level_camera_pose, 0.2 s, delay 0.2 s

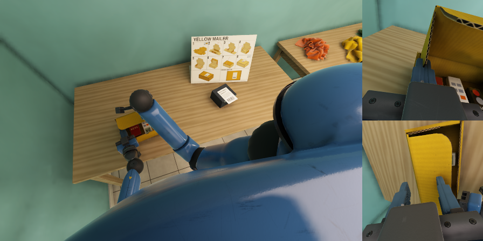R -177 598 378, -20 89 40, 41 45 -80, 50. L -312 714 329, -46 11 88, 88 -2 47, 2. Base. Camera 831, 0 88 48, 100 0 0
R456649345480589540541545420050 L422679332454511588588498547002 B500500500

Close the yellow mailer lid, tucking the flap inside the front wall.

R454660349483593533542537417044 L422678333453512587588498548000
